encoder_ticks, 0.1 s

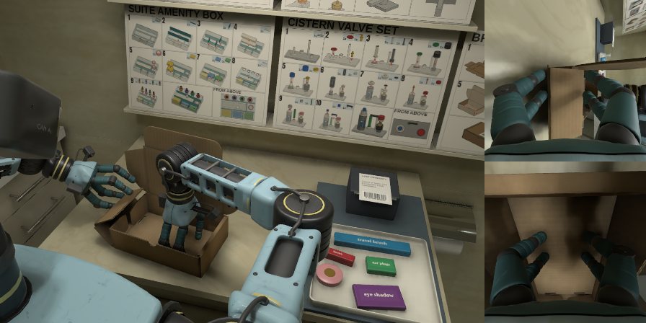R joints 86 15 -92 80 -93 86 75, 492 -12 17, 0 0 -100, -99 16 0, 52, tips 19 -34 131, 19 34 131, -19 34 131, -19 -34 131. L joints 86 61 -101 90 -33 42 -91, 558 167 74, 28 -81 -52, -9 -56 82, 57, tips 19 36 131, 19 -37 131, -19 -37 131, -19 37 131. Torso joints 652. Base. Camera -146 -289 690, 82 18 -55, 24 -97 2
3025,2215,1000,2962,985,3027,2901,52,19,-34,131,19,34,131,-19,34,131,-19,-34,131,3027,2742,902,3068,1670,2527,1012,57,19,36,131,19,-37,131,-19,-37,131,-19,37,131,652,0,0,2048

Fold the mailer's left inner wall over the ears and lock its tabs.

3014,2214,991,2959,975,3014,2899,56,18,-35,132,19,37,132,-19,32,132,-19,-34,131,3035,2735,885,3061,1674,2524,1007,57,19,37,131,19,-37,131,-19,-37,131,-19,37,131,653,0,0,2048
